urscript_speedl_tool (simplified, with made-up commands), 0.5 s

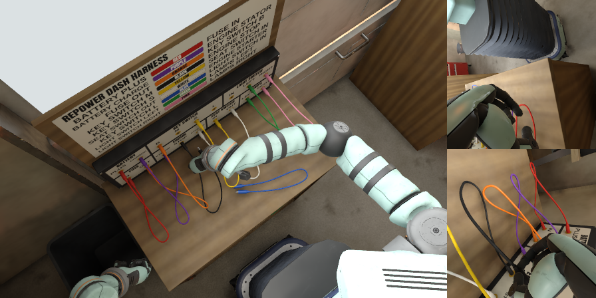R -60 948 286, 4 79 61, -86 34 -39, 1, tips 13 28 90, 16 45 92, 6 38 53. L -237 931 3, -38 80 47, -91 -42 -2, 10, tips 14 -23 90, 14 -56 91, 5 -36 63. Base. Camera 1075, 0 95 31, 100 0 0

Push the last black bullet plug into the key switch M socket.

right: speedl(in_tool([-0.086, 0.051, 0.055, -0.22, -0.10, -0.27]), a=5)
right: rq_move(255)
right: set_thumb([0.000, 0.000, 0.000])
right: set_index([0.000, 0.000, 0.000])
right: set_middle([0.000, 0.000, 0.000])
left: speedl(in_tool([0.000, 0.000, 0.000, 0.00, 0.00, 0.00]), a=5)
left: rq_move(222)
left: set_thumb([0.000, 0.000, 0.000])
left: set_index([0.000, 0.000, 0.000])
left: set_middle([0.000, 0.000, 0.000])
set_base([0.000, 0.000, 0.000])
